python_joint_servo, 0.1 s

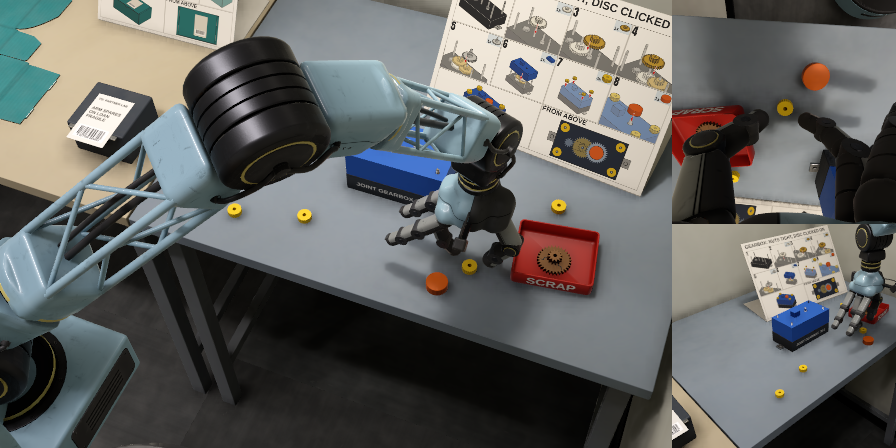R joints 62 46 27 97 -29 44 -111, 574 -479 58, 0 0 -100, 0 100 0, 36, tips 0 -31 176, 30 124 158, 0 28 178, -30 122 159. Torso joints 485. Base. Camera -259 -683 1291, 52 28 -80, 39 -92 -6
arm.servo_j([1.084, 0.810, 0.476, 1.689, -0.506, 0.769, -1.931])
arm.gripper.move(0.036)
arm.move_thumb(0.000, -0.031, 0.176)
arm.move_index(0.030, 0.124, 0.158)
arm.move_middle(0.000, 0.028, 0.178)
arm.move_ring(-0.030, 0.122, 0.159)
torso.move(0.485)
base.move(0.000, 0.000, 0.000)

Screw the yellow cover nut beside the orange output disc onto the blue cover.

arm.servo_j([1.072, 0.833, 0.462, 1.689, -0.517, 0.744, -1.920])
arm.move_thumb(0.000, -0.030, 0.176)
arm.move_index(0.030, 0.125, 0.157)
arm.move_middle(0.000, 0.029, 0.178)
arm.move_ring(-0.030, 0.125, 0.156)
